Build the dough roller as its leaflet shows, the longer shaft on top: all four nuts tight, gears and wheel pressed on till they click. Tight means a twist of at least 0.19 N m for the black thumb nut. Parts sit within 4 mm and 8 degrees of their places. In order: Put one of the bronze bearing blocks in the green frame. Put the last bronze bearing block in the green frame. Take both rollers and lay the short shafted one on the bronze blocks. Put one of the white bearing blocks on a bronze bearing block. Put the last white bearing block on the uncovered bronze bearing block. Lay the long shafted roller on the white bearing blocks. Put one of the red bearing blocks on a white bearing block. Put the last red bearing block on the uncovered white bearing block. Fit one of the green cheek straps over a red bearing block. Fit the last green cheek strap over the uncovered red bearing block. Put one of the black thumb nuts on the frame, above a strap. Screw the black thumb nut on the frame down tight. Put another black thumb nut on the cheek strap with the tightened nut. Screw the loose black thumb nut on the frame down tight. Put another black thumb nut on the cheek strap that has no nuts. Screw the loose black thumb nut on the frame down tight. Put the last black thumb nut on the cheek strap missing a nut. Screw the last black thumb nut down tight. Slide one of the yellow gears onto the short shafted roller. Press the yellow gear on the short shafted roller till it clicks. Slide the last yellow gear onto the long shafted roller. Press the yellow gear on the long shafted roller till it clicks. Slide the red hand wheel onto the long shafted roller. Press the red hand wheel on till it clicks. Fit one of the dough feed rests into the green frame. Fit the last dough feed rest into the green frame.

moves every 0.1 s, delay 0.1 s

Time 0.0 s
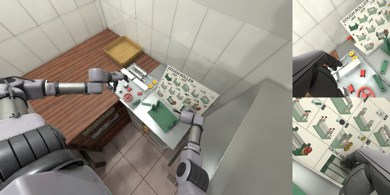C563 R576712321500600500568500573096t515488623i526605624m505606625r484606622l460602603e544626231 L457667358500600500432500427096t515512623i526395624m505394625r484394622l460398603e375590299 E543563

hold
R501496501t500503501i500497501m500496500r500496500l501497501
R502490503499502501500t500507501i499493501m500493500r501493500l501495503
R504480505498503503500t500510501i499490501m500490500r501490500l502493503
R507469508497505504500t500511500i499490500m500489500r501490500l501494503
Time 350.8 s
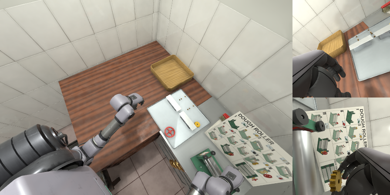C563 R620690226556575466561490578037t514520624i523575625m505570625r488542560l473539555e518652172 L487678329500600500432500427033t515477624i523429626m505429626r489460566l473463559e424651250 E543563

R500500500
hold
hold
R502498493503503502500
R505496485506506505500t500506499m500499500r500500499l500500499
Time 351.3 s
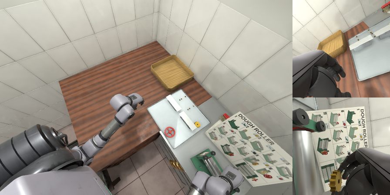C563 R620690226556575465562491578037t514520624i523575625m505570625r488542560l473539555e518652172 L487678329500600500432500427033t515477624i523429626m505429626r489460566l473463559e423651250 E543563

R509493473510510510500
R513491463515514513500
R515494457517517515500t501506499
R515500455518518516500
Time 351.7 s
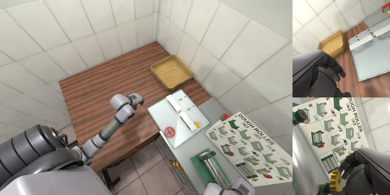C563 R624687213537589472576488564037t514520624i523575625m505569625r488542560l473539554e525650160 L487678329500600500432500427033t515477624i523429626m505429626r489460566l473463559e423651250 E543563

R514511457518517516500t501505500
R513521458517516515500
R511529462515515513500l500500501
R510533467513513511500
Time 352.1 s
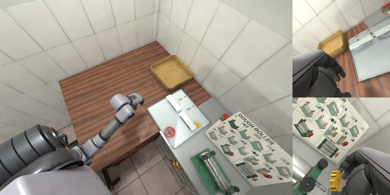C563 R629694195510599491591494541037t514520625i523575625m505569625r488542560l473539554e541639136 L487678329500600500432500427033t515477624i523429626m505429626r489460566l473463559e423651250 E543563

R507526476509509508500
R505517484506506505500
R503509492503503503500t502505499i500496500m500501500r500499501
Rt502504499
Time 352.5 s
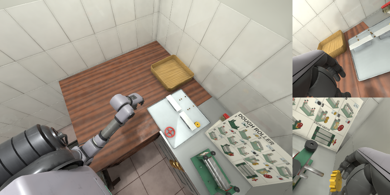C563 R631704186499600503596500528037t514520625i523575625m505569625r488542560l473539555e546633129 L487678329500600500432500427033t515477624i523429626m505429626r489460566l473463559e423651250 E543563

Rt502503499r500499502l500499501
hold
Rt500505499i500495499
hold
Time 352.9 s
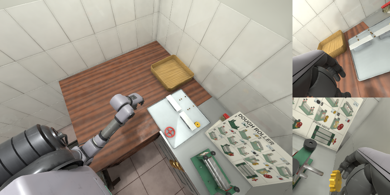C563 R631705186498600503596501528038t515519624i523575626m505570625r489541561l473538556e547633129 L487678329500600500432500427033t515477624i523429626m505429626r489460566l473463559e423651250 E543563

R500500501t500506499r500501499
Rt501507499m500499499l500500499
R499500501i500495499r500501498
Ri500494499l500501498
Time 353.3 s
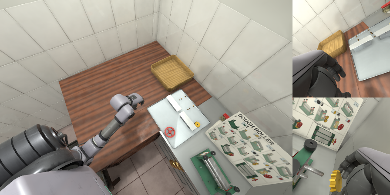C563 R631705186498600503596501528037t514520624i523575626m505569624r488541561l473538555e546633129 L487678329500600500432500427033t515477624i523429626m505429626r489460566l473463559e423651250 E543563

R500500500t502508499m500499500r500500498
Rl500501498
R500500502r500501498
R498501506500501500500t501509499i499493500m500498500
